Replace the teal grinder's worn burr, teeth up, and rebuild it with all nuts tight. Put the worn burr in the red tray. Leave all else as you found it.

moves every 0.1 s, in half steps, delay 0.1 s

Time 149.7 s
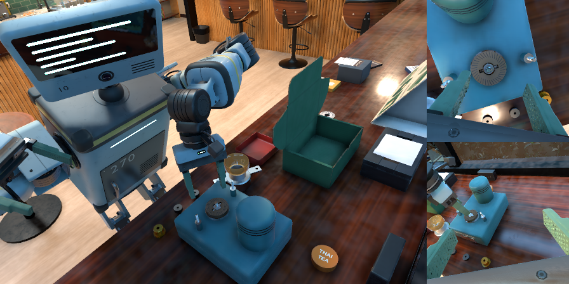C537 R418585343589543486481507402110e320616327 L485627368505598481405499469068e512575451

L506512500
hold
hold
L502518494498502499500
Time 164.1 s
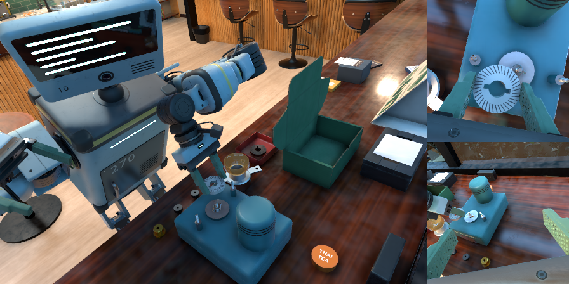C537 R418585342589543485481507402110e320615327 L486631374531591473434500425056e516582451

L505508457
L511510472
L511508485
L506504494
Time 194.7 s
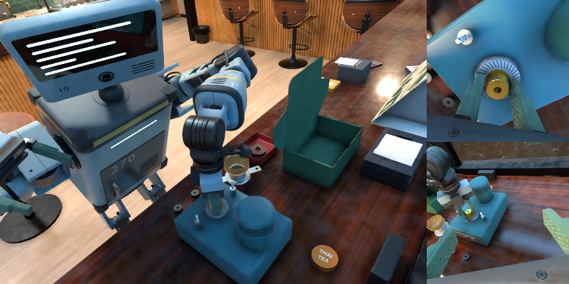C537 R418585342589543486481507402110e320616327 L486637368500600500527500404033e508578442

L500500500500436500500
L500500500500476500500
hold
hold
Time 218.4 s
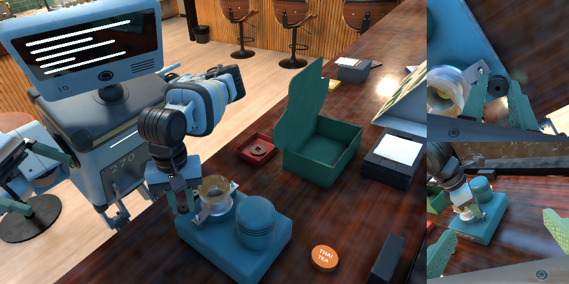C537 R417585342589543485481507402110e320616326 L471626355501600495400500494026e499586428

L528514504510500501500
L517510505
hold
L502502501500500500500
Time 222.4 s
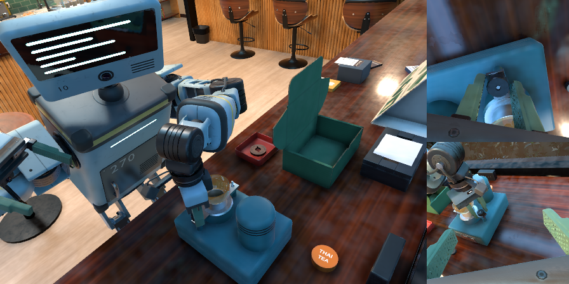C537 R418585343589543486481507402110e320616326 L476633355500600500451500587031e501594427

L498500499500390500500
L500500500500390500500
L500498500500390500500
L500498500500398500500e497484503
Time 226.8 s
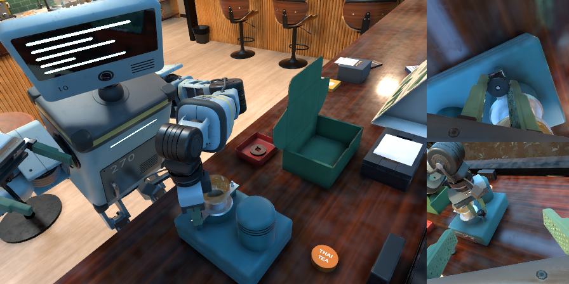C537 R418585342589543485481507402110e320616326 L475633355500600500492500600026e501595427

hold
L500500500500500500500
hold
hold
L500500500500464500510
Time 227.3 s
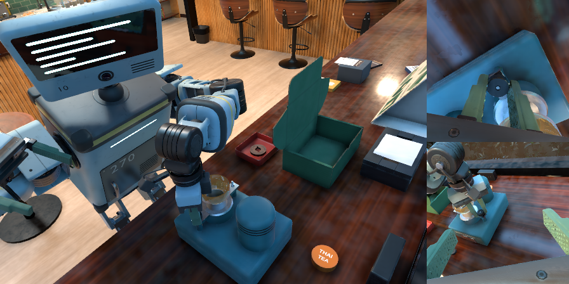C537 R418585342589543486481507402110e320616326 L475633355500600500495500600026e501595427

L500500500500426500505
L500500500500404500500
L500500500500394500500
L500500500500390500500
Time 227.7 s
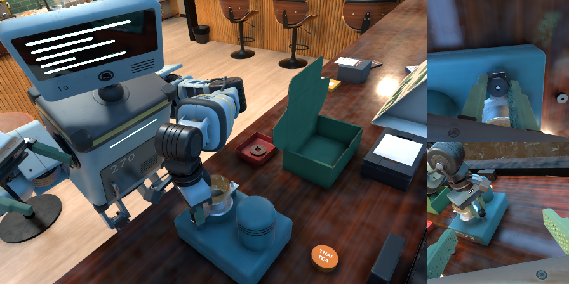C537 R418585343589543485481507402110e320616326 L475633355500600500434500575026e501593427

L500500500500390500500
L500500500500390500500e497484503
L500500500500398500500
L500500500500436500500
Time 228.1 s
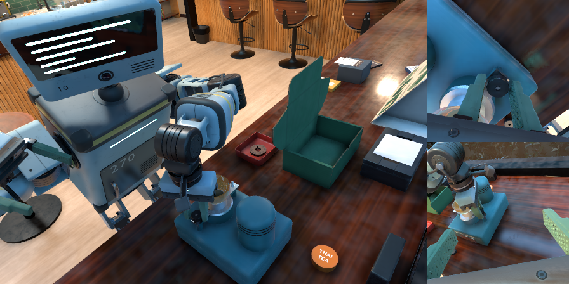C537 R418585342589543485481507402110e320616326 L475633355500600500400500504031e500591427

hold
L500500500500496500500
hold
hold
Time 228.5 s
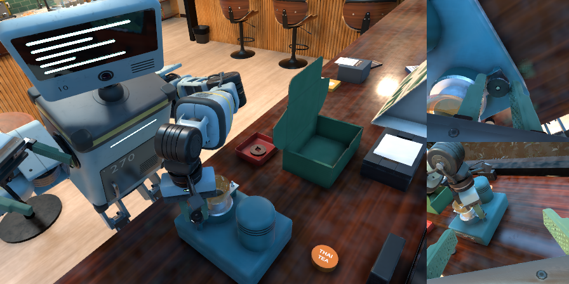C537 R418585342589543486481507402110e320616326 L475633355500600500400500494031e500591427

L500500500500536500489
L500500500500574500500
L500500500500596500500
L500502500500606500500
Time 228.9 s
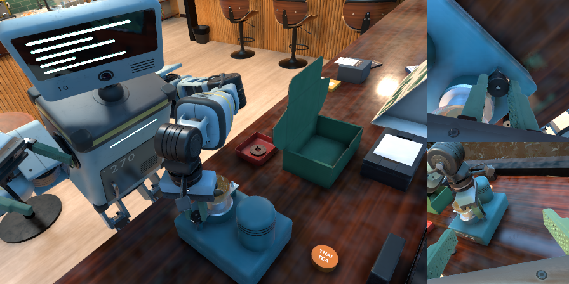C537 R418585342589543486481507402110e320616326 L475633355500600500408500539025e500592427

L500502500500610500494
L500502500500610500500
L500502500500610500500
L500502500500602500500
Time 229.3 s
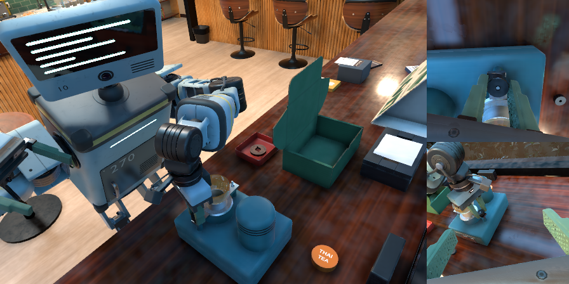C537 R418585342589543485481507402110e320616326 L475633355500600500466500594025e501594427

L500502500500564500500
L500502500500524500500
hold
hold
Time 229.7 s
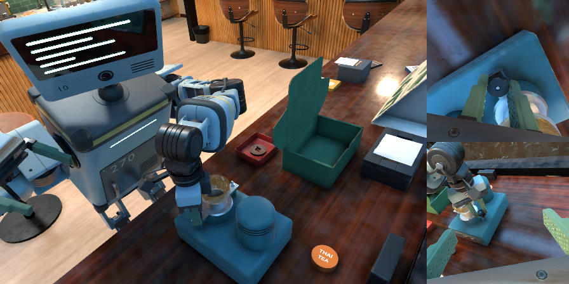C537 R418585342589543485481507402110e320616326 L475633355500600500495500600025e501595426

L500502500500464500510
L500500500500426500506
L500500500500404500500
L500500500500394500500
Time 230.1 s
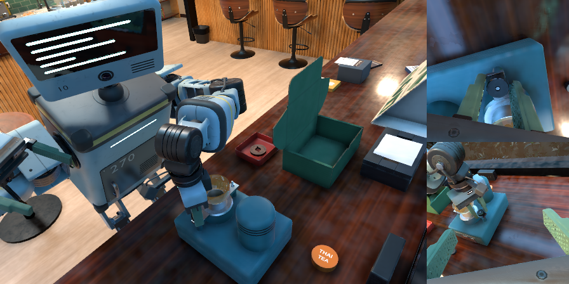C537 R418585342589543486481507402110e320616326 L475633355500600500451500587031e501594427

L500500500500390500500
L502498501500390500500
L502498501500390500500
L500500500500398500500e498486506
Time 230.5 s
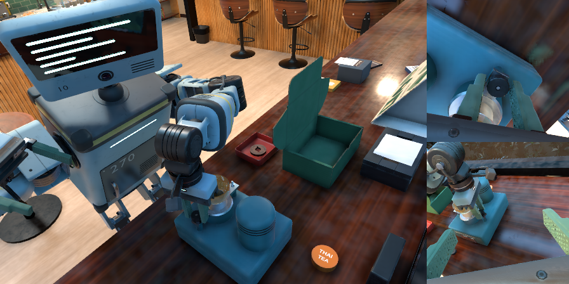C537 R418585342589543486481507402110e320616326 L476633356500600500403500523031e501592427

L500500500500436500500
L500500500498476499500
hold
hold
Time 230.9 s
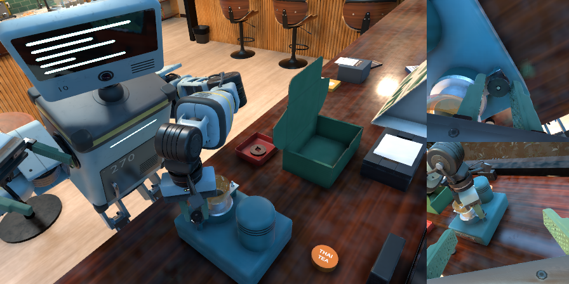C537 R418585342589543485481507402110e320616326 L476633356500600500400500494031e501591428

L500500500500538500489
L498500499500574500500
L500500500500594500500
L500500500500604500500
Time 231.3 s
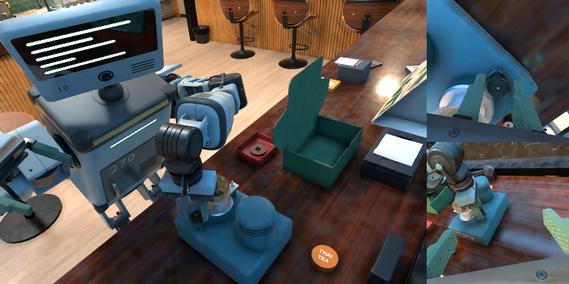C537 R418585342589543485481507402110e320616326 L475633355500600499408500539029e501592427

L500500500501610498500
L500500500501610498500
L500500500500610500500
L500500500500604500494
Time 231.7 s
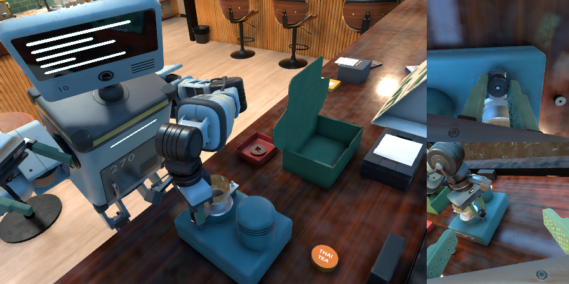C537 R418585342589543486481507402110e320616326 L475633355500600500466500594025e501594427

L500500500500564500500
L500500500500522500500
hold
hold
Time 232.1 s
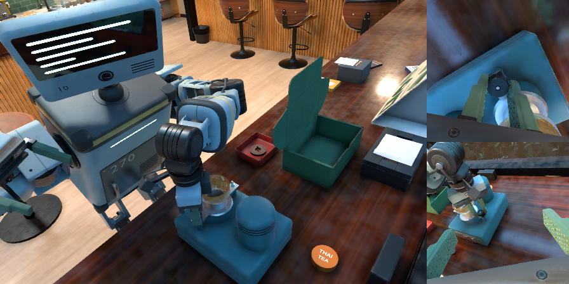C537 R418585342589543486481507402110e320616326 L475633355500600500494500600025e501595427

L500500500500464500510
L500500500500428500506
L500500500500406500500
L500500500500394500500
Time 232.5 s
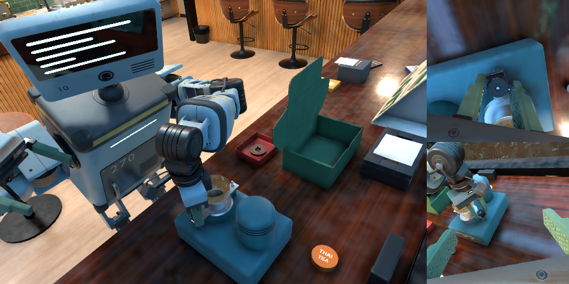C537 R418585342589543485481507402110e320616326 L475633355500600500451500587031e501594427

L500500500500390500500
L500500500500390500500
L500500500500390500500e497484503
L500500500500398500500
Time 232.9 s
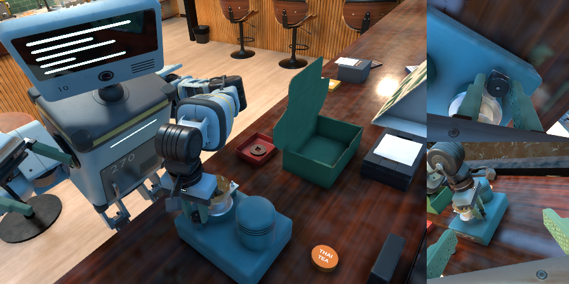C537 R418585342589543486481507402110e320616326 L475633355500600500403500523031e500592427

L500500500500436500500
L502500501500476500500
hold
L500500500
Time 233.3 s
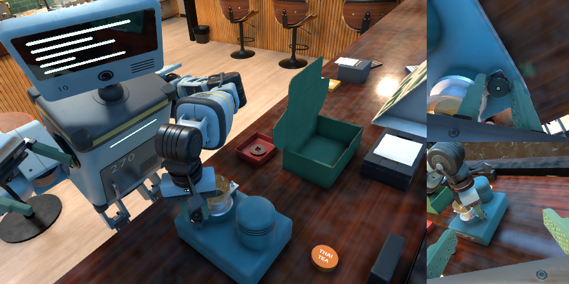C537 R418585342589543486481507402110e321616326 L476633355500600500400500494031e500591428

L498500499500508500489
L498500499500536500500
L500500500500570500500
L500500500500594500500
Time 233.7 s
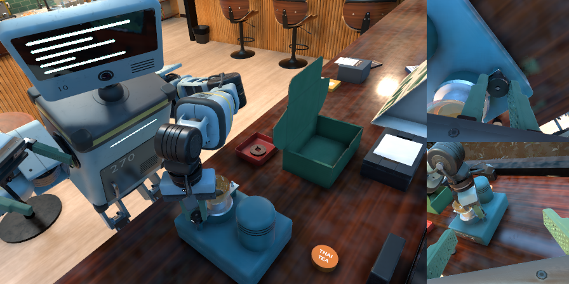C537 R418585342589543486481507402110e321616326 L475633355500600500402500521026e500592427

L500500500500604500500
L500500500500608500494
L502500501500610500500
L502500501500612500500
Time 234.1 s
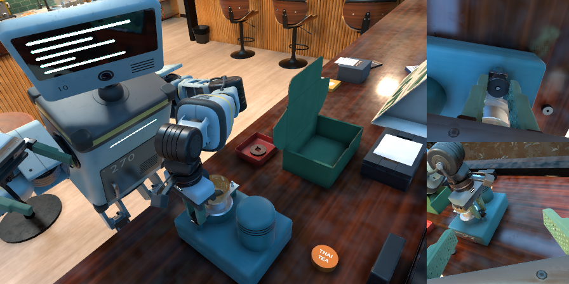C537 R418585342589543485481507402110e320616326 L475633355500600500447500585026e501594427

L502500501500604500500
L502500501500564500500
L500500500500522500500
hold
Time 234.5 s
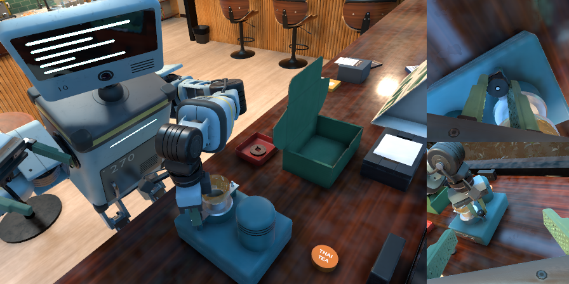C537 R417585342589543485481507402110e320616326 L475633355500600500494500600026e501595426

hold
L502500501500464500510
L502500501500426500506
L500500500500406500500
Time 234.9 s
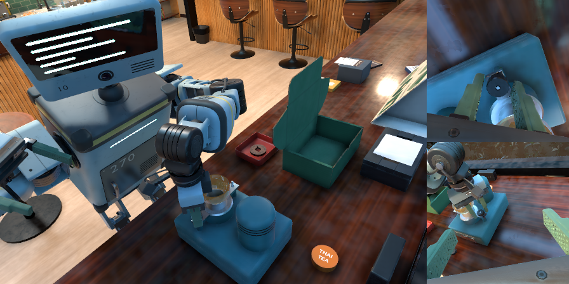C537 R418585342589543485481507402110e321616326 L476633355500600500468500595032e501594427

L498500499500396500500
L498500499500390500500
L500500500500390500500
L500500500500390500500
